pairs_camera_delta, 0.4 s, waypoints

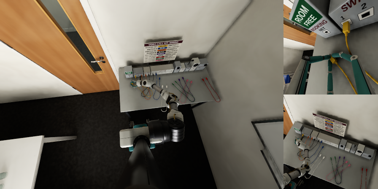R -140 -155 1330, -68 -9 73, 57 55 61, 8, tips 0 -6 197, 12 3 199, -12 4 199. Base. Camera 1203, 0 -36 -93

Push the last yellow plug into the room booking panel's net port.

position x=+0 y=+0 z=+0 grip=+5 thumb thumb_x=+0 thumb_y=-3 thumb_z=+0 index index_x=+3 index_y=+2 index_z=+0 middle middle_x=-3 middle_y=+2 middle_z=+0 | base forward=+0 left=+0 turn_left=+0.0
